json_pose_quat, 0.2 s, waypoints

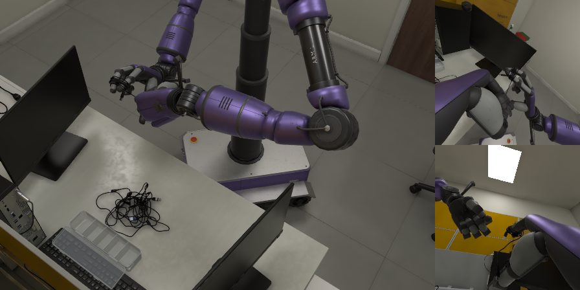R 565 229 972, 41 90 -16, 36 0 93, 168, tips 26 -19 216, 43 186 217, 11 184 219, -17 71 115, -37 68 105. L 452 247 1047, -17 -84 -52, -94 -3 35, 0, tips 37 -77 141, 31 -83 218, 10 -77 130, -18 -70 116, -39 -68 105. Camera 471 1529 2286, -12 -62 -78, -98 17 2
{"right": {"position": [0.565, 0.229, 0.972], "rotation": [0.030, 0.287, 0.705, 0.648], "gripper": 0.168, "thumb": [0.026, -0.019, 0.216], "index": [0.043, 0.186, 0.217], "middle": [0.011, 0.184, 0.219], "ring": [-0.017, 0.071, 0.115], "little": [-0.037, 0.068, 0.105]}, "left": {"position": [0.452, 0.247, 1.047], "rotation": [0.435, 0.683, -0.542, 0.225], "gripper": 0.000, "thumb": [0.037, -0.077, 0.141], "index": [0.031, -0.083, 0.218], "middle": [0.010, -0.077, 0.130], "ring": [-0.018, -0.070, 0.116], "little": [-0.039, -0.068, 0.105]}}

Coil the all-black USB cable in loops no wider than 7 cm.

{"right": {"position": [0.560, 0.230, 0.985], "rotation": [0.026, 0.294, 0.694, 0.657], "thumb": [0.026, -0.018, 0.216], "index": [0.045, 0.191, 0.214], "middle": [0.009, 0.186, 0.218], "ring": [-0.018, 0.070, 0.115], "little": [-0.037, 0.069, 0.104]}, "left": {"position": [0.485, 0.271, 1.014], "rotation": [0.469, 0.676, -0.524, 0.220], "index": [0.030, -0.084, 0.218], "little": [-0.039, -0.068, 0.104]}}
